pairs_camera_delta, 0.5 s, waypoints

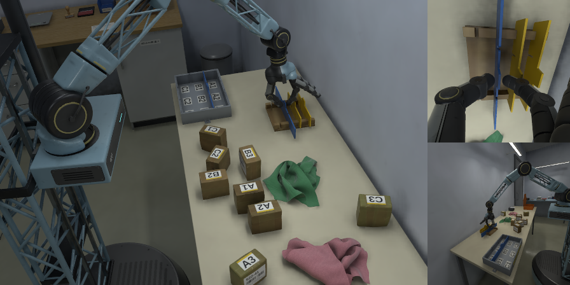R 278 -161 1701, 22 76 61, 97 -24 -4, 12, tips 0 -19 176, 30 122 159, 0 17 178, -30 125 157. Camera 1019, -9 -78 -61

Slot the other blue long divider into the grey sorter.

position x=+0 y=+1 z=+1 rotation rx=+0.1 ry=+0.1 rz=-0.1 grip=-6 thumb thumb_x=+0 thumb_y=+4 thumb_z=+0 index index_x=+0 index_y=+2 index_z=-2 middle middle_x=+0 middle_y=-4 middle_z=+0 ring ring_x=+0 ring_y=+0 ring_z=+0
